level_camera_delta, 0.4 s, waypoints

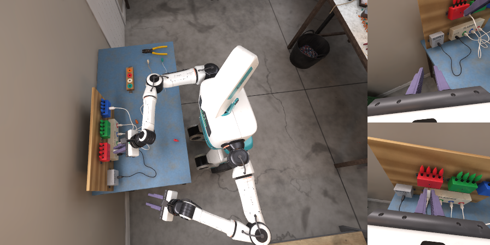R -375 986 212, -76 64 -10, -12 0 99, 12. L -192 1054 -36, -75 64 15, 19 0 98, 34. Base. Camera 1949, -1 94 35, 100 2 0

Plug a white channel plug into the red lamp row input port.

R484500498500500500488 L500500500 B500500500
